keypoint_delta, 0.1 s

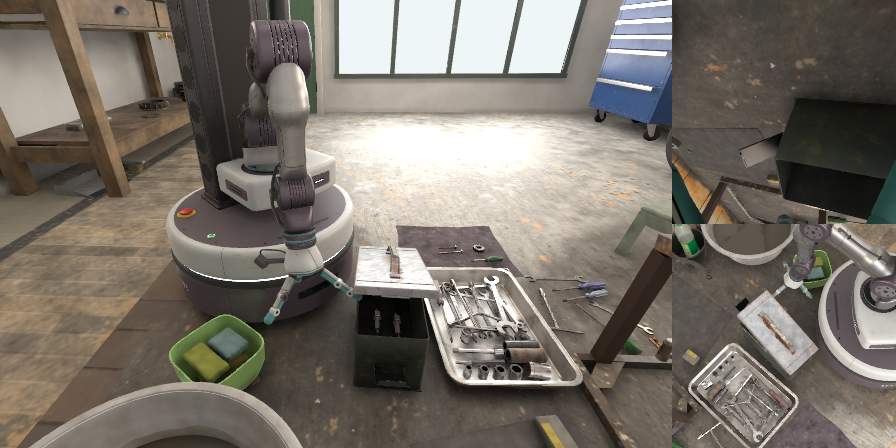R -56 468 512, 10 96 -27, 64 15 75, 119, tips 0 -99 102, 86 50 101, -87 50 101. Camera 656, 0 48 88, 100 1 0

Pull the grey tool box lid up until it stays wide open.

R505445519510499494493502507t500498498i502501497m492505485
